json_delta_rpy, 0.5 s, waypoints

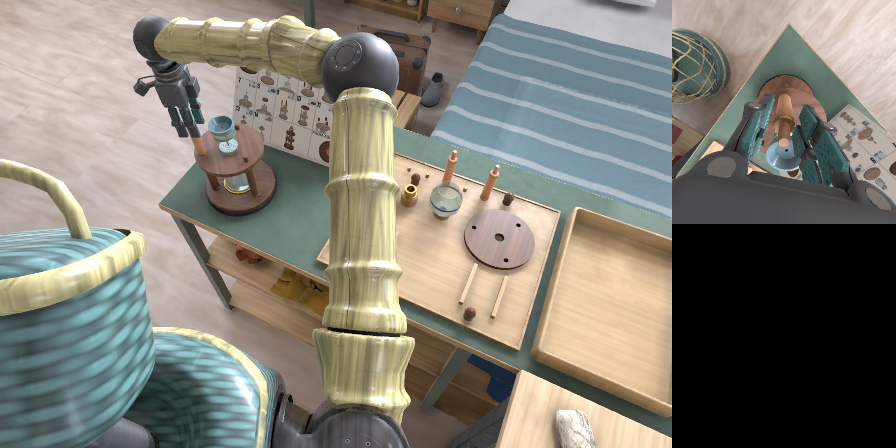R 793 180 285, -1 0 -100, 100 -1 -1, 35. Camera 1 -215 1065, 54 3 -84, 3 -100 -2

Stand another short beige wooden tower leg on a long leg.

{"arm": {"position": {"x": 1.5, "y": -5.4, "z": 51.8}, "rotation": {"roll": 0.0, "pitch": 0.1, "yaw": 0.0}}}
